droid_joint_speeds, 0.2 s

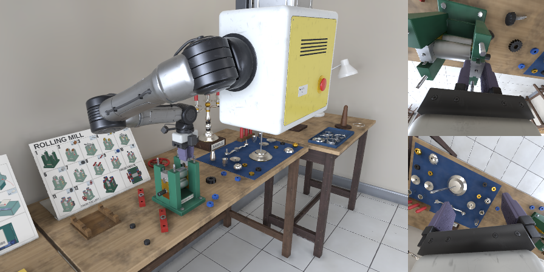R joints -42 121 12 125 96 -71 12, 326 -422 320, -31 -21 -93, -57 82 0, 94. L joints 67 15 -100 105 65 -81 -87, 389 -16 181, 0 0 -100, 0 -100 0, 24. Torso joints 487. Base. Camera -376 710 625, 64 -70 -32, -74 -67 -2

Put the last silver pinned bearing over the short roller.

[0.00, 0.00, 0.00, 0.00, 0.00, 0.00, 0.00, 0.00, -0.06, -0.02, -0.04, -0.09, -0.07, 0.07, -0.04, 1.00, 0.000, 0.000, 0.000, 0.00]
